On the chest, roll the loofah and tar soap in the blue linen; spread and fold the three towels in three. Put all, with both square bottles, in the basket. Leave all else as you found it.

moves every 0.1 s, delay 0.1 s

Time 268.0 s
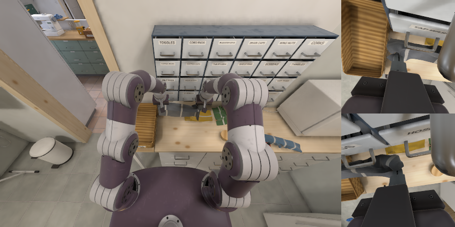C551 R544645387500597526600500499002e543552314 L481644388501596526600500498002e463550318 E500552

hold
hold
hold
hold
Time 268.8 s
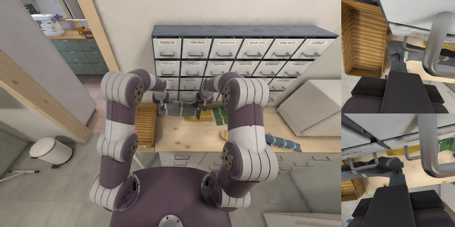C551 R544644388500596527600500499002e543551313 L481642389501596528600500498002e463549318 E500552

hold
hold
hold
hold
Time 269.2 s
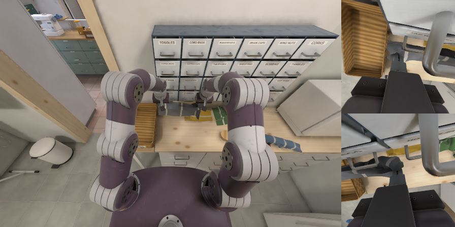C551 R544644388500596527600500499002e543551313 L481642389501596528600500498002e463549318 E500552

hold
hold
hold
hold
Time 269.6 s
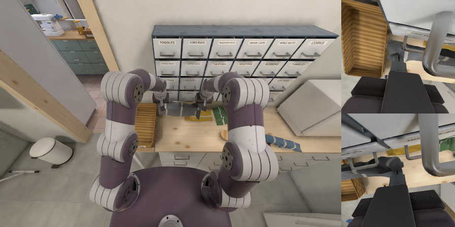C551 R544644388500596527600500499002e543551313 L481642389501596528600500498002e463549318 E500552

hold
hold
hold
hold
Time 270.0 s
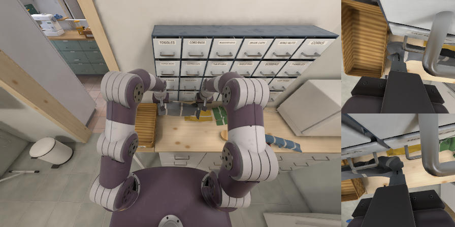C551 R544644388500596527600500499002e543551313 L481642389501596528600500498002e463549318 E500552

hold
hold
hold
hold
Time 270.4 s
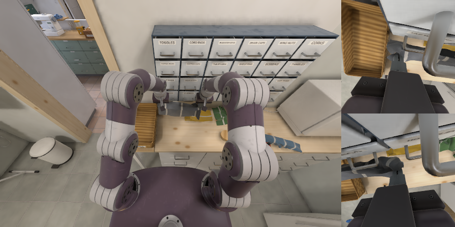C551 R544644388500596527600500499002e543551313 L481642389501596528600500498002e463549318 E500552

hold
hold
hold
hold
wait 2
